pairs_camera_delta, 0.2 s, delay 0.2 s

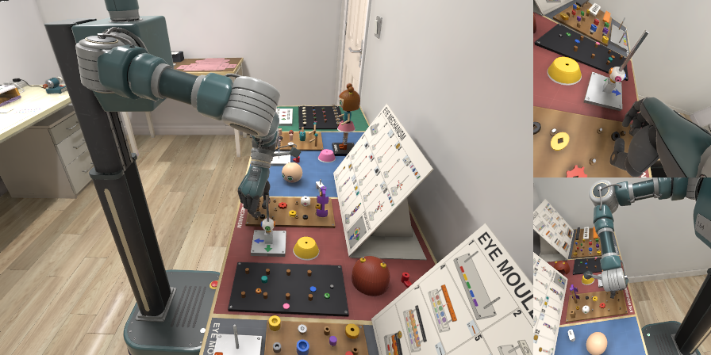R -16 105 980, 10 87 49, -44 48 -76, 12, tips 18 28 106, 18 66 108, 6 43 74, -10 41 66, -22 39 60. Base. Camera 615, -4 -85 -52

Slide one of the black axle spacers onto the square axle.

position x=+1 y=+2 z=+1 rotation rx=+1.5 ry=-5.6 rz=+1.3 grip=-1 thumb thumb_x=+0 thumb_y=+0 thumb_z=+0 index index_x=+0 index_y=+0 index_z=-1 middle middle_x=+0 middle_y=+0 middle_z=+0 ring ring_x=+0 ring_y=+0 ring_z=+0 little little_x=+0 little_y=+0 little_z=+0 | base forward=+0 left=+0 turn_left=+0.0
